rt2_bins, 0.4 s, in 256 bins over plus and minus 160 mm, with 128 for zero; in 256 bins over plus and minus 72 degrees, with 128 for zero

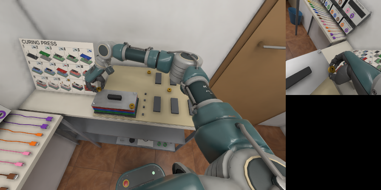R 563 89 108, 1 -2 -100, -7 100 -2, 18, tips 13 31 124, 25 64 125, 5 63 124, -9 41 57, -21 41 52. Base. Head -17 53. Camera 126 -24 569, 57 -17 -80, -29 -96 0

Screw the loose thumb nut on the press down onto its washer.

0 127 128 128 130 128 65 246 128 122 131 128 131 129 129 131 129 127 129 128 128 129 127 128 128 128 128 128
